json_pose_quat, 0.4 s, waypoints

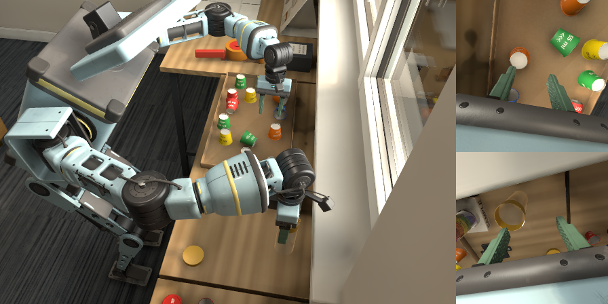R 659 -301 174, 0 1 -100, 0 -100 -1, 78. L 580 196 106, -3 -20 -98, -100 0 3, 53. Base. Camera 614 -846 1002, -12 67 -73, 98 17 0
{"right": {"position": [0.659, -0.301, 0.174], "rotation": [0.004, -1.000, -0.002, 0.002], "gripper": 0.078}, "left": {"position": [0.580, 0.196, 0.106], "rotation": [0.080, 0.704, -0.704, 0.059], "gripper": 0.053}, "base": [0.000, 0.000, 0.000]}

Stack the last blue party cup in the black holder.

{"right": {"position": [0.658, -0.301, 0.173], "rotation": [0.004, -1.000, -0.002, 0.003]}, "left": {"position": [0.607, 0.292, 0.086], "rotation": [0.100, 0.655, -0.744, 0.086]}}
